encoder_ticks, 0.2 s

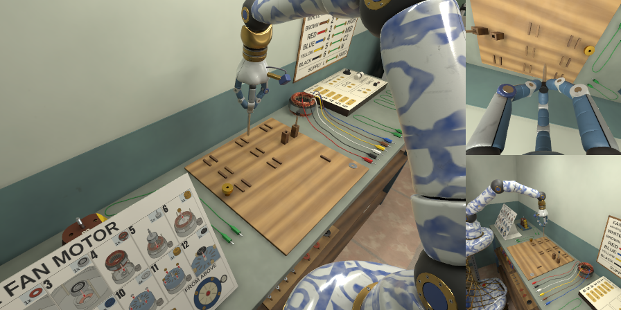R joints 45 43 20 70 -17 64 -88, 552 -328 241, 8 -8 -99, 44 90 -3, 10, tips 0 -12 146, 12 7 146, -11 6 146. Torso joints 585. Base. Camera 204 247 632, 44 -62 -65, -81 -58 0
2558,2533,2278,2845,1859,2773,1050,10,0,-12,146,12,7,146,-11,6,146,585,0,0,2048

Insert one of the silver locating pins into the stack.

2503,2502,2280,2897,1860,2755,1118,0,0,0,139,-5,-3,135,6,-3,135,585,0,0,2048
